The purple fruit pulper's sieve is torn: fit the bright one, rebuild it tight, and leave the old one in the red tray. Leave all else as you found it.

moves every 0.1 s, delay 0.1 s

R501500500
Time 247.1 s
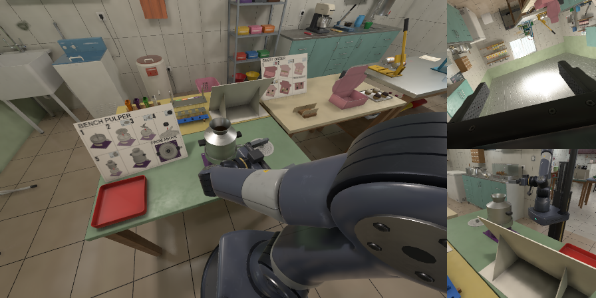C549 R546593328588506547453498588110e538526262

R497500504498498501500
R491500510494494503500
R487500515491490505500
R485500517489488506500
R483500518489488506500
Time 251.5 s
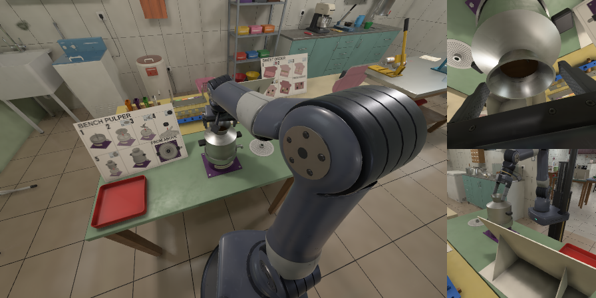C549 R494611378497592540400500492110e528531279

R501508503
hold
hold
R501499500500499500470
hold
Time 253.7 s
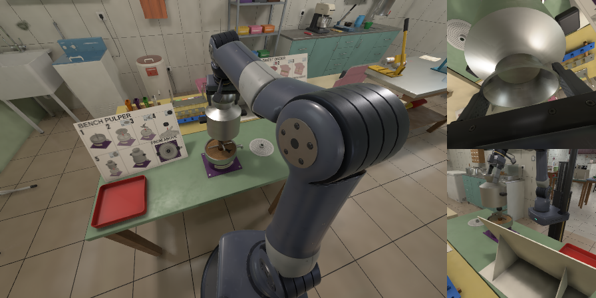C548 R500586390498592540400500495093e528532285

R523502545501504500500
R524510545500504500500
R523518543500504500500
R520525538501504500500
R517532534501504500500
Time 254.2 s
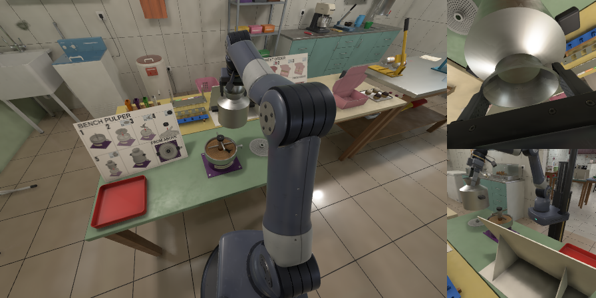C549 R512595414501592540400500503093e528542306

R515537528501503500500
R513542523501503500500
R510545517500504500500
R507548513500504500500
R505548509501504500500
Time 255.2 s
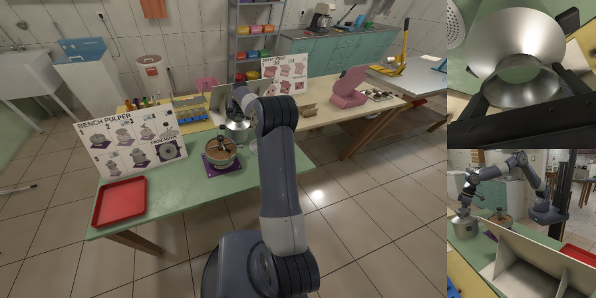C549 R519640428506592540401500515093e528558324

R500501498
R501499498
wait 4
R500497498
hold
hold
hold
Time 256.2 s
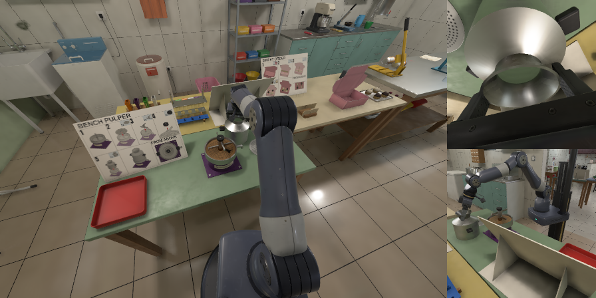C549 R519641428506592540401500515093e528558324

hold
R501499499
R501501499
R500503499
R501497499
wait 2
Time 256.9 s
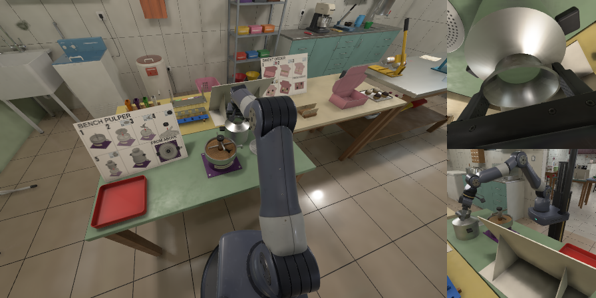C549 R519641428506592539401500515093e528558325

R500498498
hold
hold
R500499499500500500517
hold
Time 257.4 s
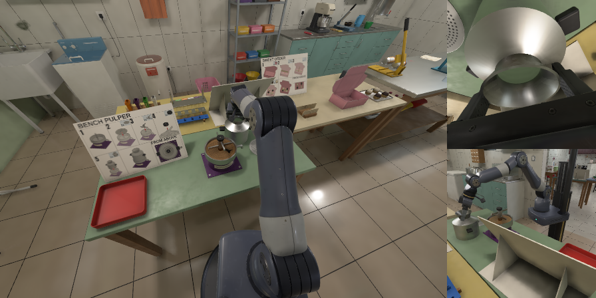C549 R519641428506592540401500515098e527558324

hold
hold
hold
hold
R500486493
R499473487500500500497
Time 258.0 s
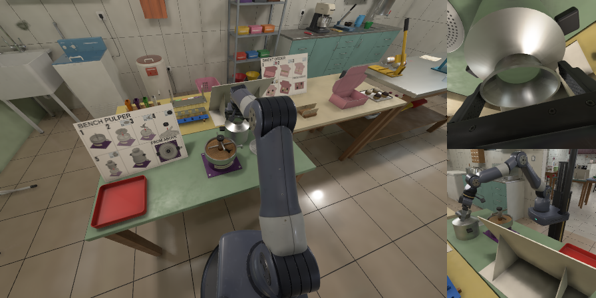C549 R519639427506592539401500515110e527557323

R498469484499501501500
R497475484498502501487
R493481477495504501500
R488485468493505502482
R484487463492506503500
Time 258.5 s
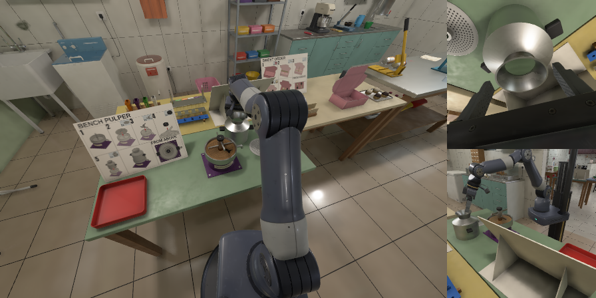C549 R515627416506594533402499520085e527548314

R483490461491507503481
R481492459490508503500
R480493459490508504482
R481495461490507504500
R482495462491506503493
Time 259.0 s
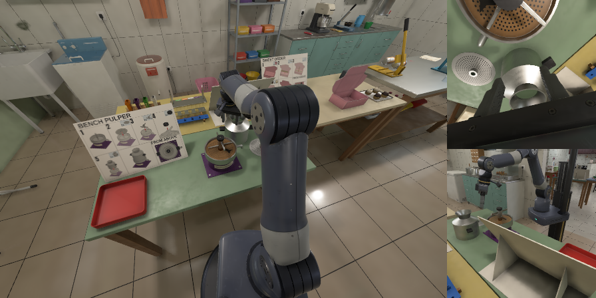C549 R504622394504599516406498534053e525542305

R483496465492506503500
R484497467492506503500
R485497469492505503500
R486497471493505502500
R491498481495503501500
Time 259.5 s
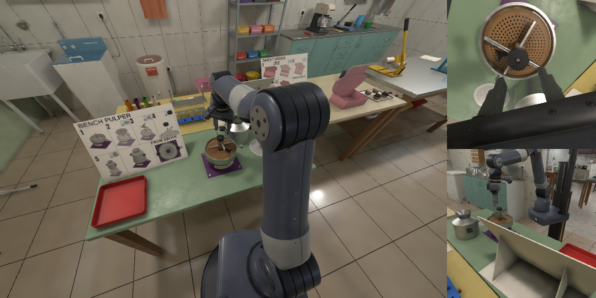C549 R495621377500600502410500544050e523538298

hold
hold
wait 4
R501500500
hold
hold
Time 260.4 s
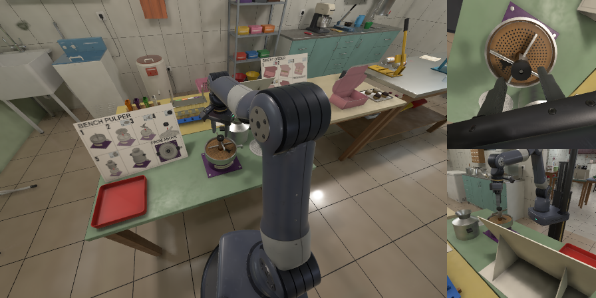C549 R494621376500600500410500544050e523538298

hold
R501499499500523501500
R501499499500545501500
R501499499500553501500
R500499499500554501500
R500499499500553501500
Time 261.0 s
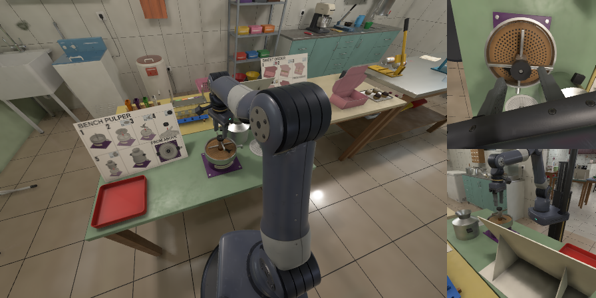C549 R494621376500600500454500589050e523538298

R501500499500553501500
R501500499500554501500
R501499499500553501500
R501499499500553501500
R501499499500553501500
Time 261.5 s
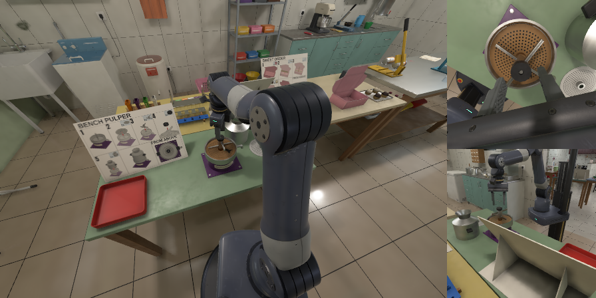C549 R494621376500600500551500586050e523538298

R501499499500553501500
R501499500500553501500
R501499500500553501500
R501500499500553501500
R501500499500553501500
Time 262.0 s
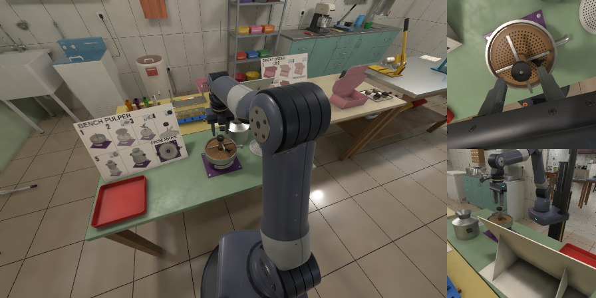C549 R494621376501600500600499502050e523538298

R500499499500553502500
R500499499500554502500
R501499499500553501500
R501500499500553501500
R501499500500553501500
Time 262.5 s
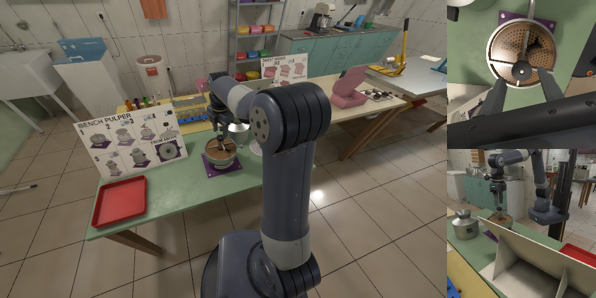C549 R494621376500600500555500416050e523538298

R501499500500553501500
R501499499500553501500
R501500499500553501500
R500499499500553501500
R500499499500552501500
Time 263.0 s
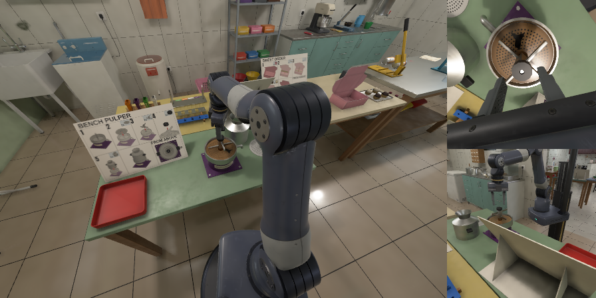C549 R494621376500600500458500409050e523538298

R501501499500549501500
R501510499500531501500
R500518498500511500496
R500520499
R501517499
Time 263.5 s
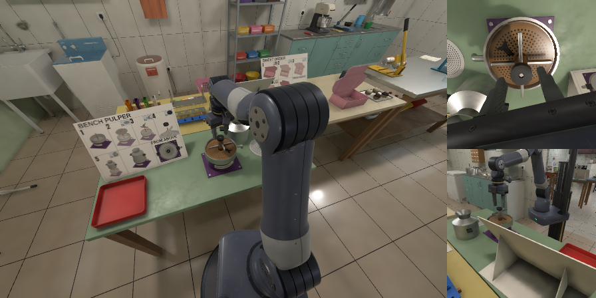C549 R494626375500600500415500447046e522539300

R501509499
hold
hold
R501499499500500500476
hold
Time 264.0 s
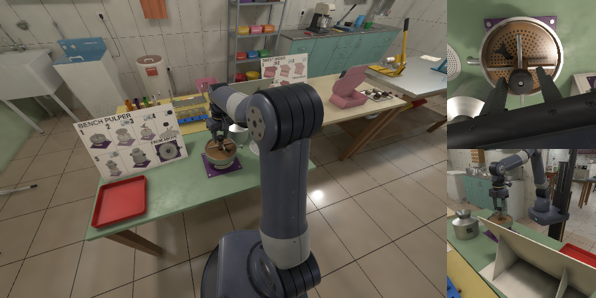C549 R494630375500600500415500447046e522540300

hold
R500499499
hold
hold
R500499499500477500500
R500499499500454500500
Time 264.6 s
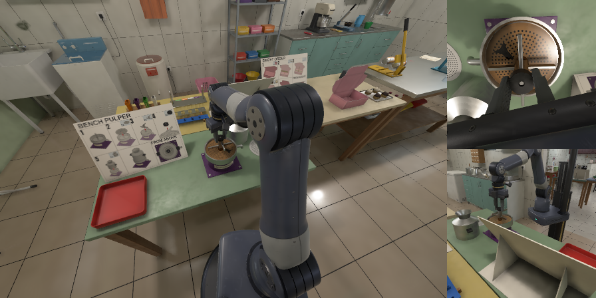C549 R494630375500600500418500443034e522540300

R500499499500445500500
R500499499500445499500
R500499499501444499500
R500498499501445499500
R500498499501445499500
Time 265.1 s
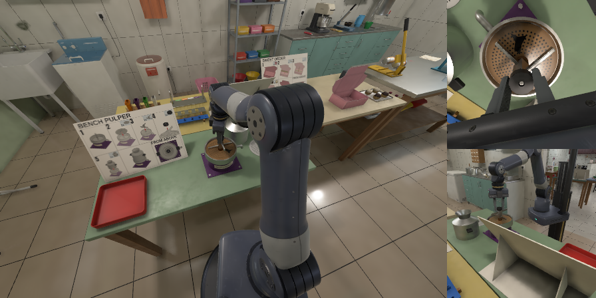C549 R494630375499600499505499400034e522540300

R500498499501445498500
R500498499501444498500
R500498499501445499500
R500498499501444499500
R500498499501445499500
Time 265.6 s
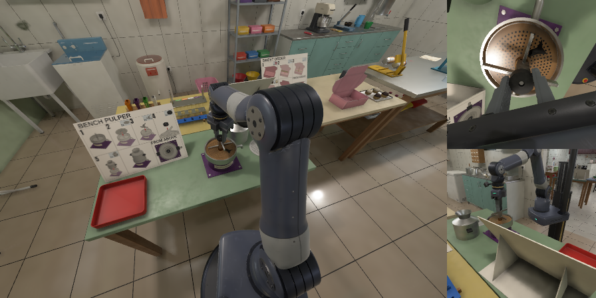C549 R494630375500600499589500454034e522540300

R500498499501445499500
R500498498501444499500
R500498499501445499500
R500498499501445498500
R500498499501444498500
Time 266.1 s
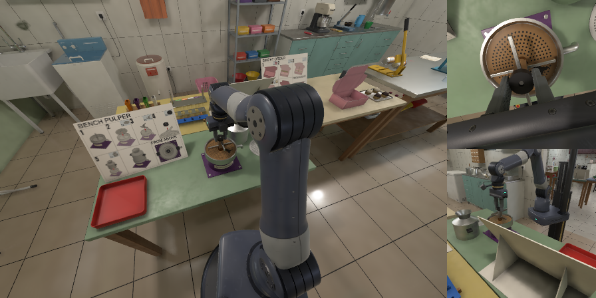C549 R494630375499600499585501552034e522540300

R501498499502444498500
R501498499502444498500
R501497499502445498500
R501497499502446498500
R501497499502444499500
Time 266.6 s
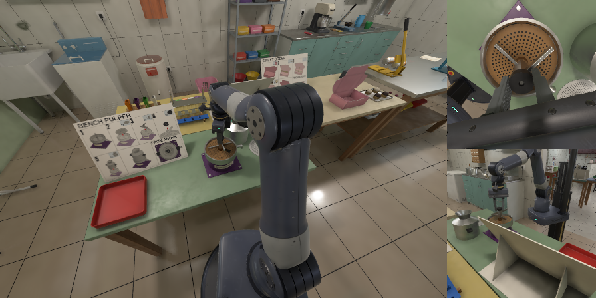C549 R494630375500600499497501600034e522540300

R500497499502445499500
R500497499502445499500
R500497499502445499500
R500497499502444500500
R500497499502445500500
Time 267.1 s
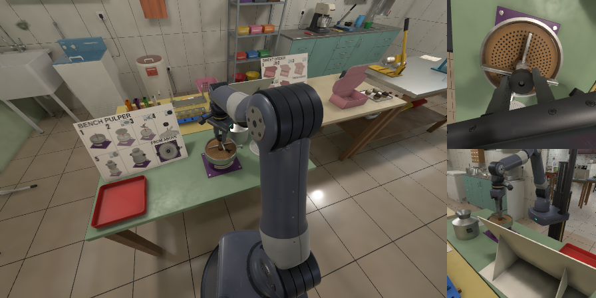C549 R494630375500600499413501549034e522540300

R500497499501448500500
R500497499501467500500
hold
R500497499501498500500
hold
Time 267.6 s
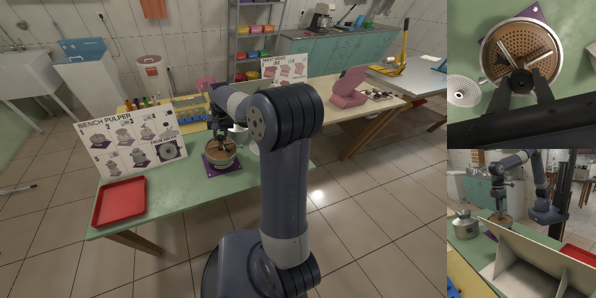C549 R494629375500600499400500491034e522540300

R500497499501500500510
R500497499501500500509
hold
hold
R501499500501503500500
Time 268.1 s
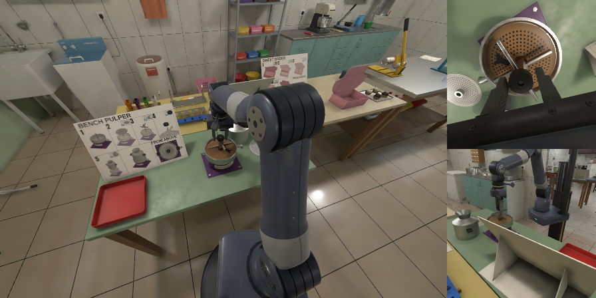C549 R494629375500600500400500491044e522540300

R501499500500522500500
R501500499500543501500
R501500499500553501500
R501499499500555501500
R501499499500553501500
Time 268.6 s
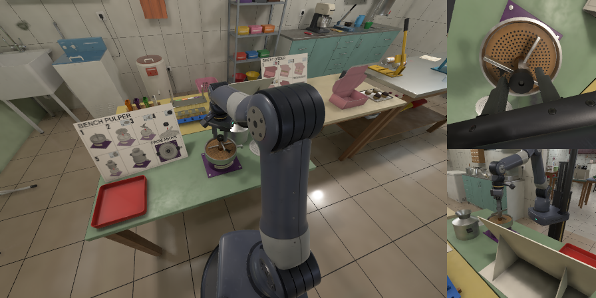C549 R494629375500600500421500561043e522540300

R501499499500554501500
R501499499500555501500
R501500500500555501500
R501500499500554501500
R501500499500554501500
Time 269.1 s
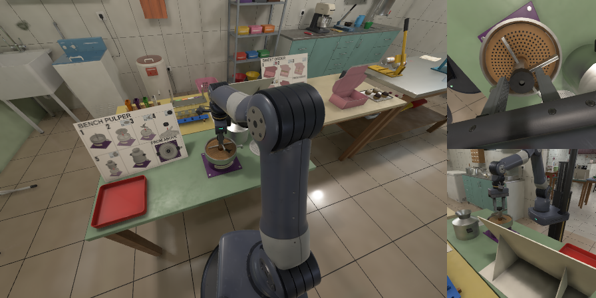C549 R494629375500600500512500599043e522540300

R500499499500553501500
R500499500500554501500
R501499499500554501500
R501500499500554501500
R501500499500555502500
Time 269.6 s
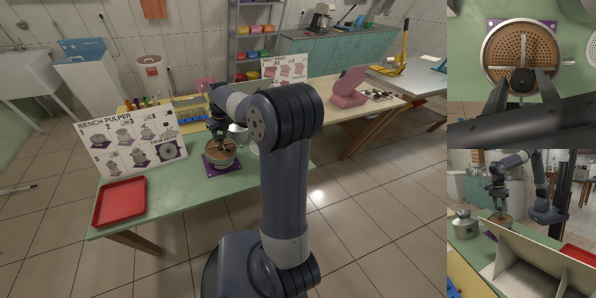C549 R494629375501600500591499542043e522540300

R501499500500555502500
R501499499500554501500
R501500499500554501500
R501500499500553501500
R501499499500554501500
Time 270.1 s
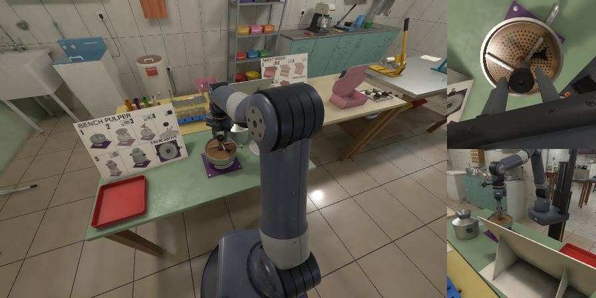C549 R494629375500600500583500444043e522540300

R500499499500555501500
R500499499500554501500
R501500500500554501500
R501500500500554501500
R501499499500554501500
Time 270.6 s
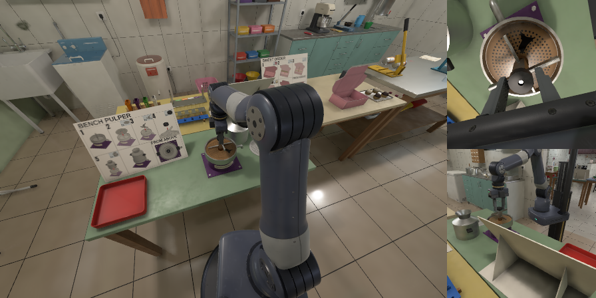C549 R494629376500600499494499400043e522540300

R501499499500554501500
R501499499500554501500
R501500499501551501500
R500499499501531501500
R500499499500511500500
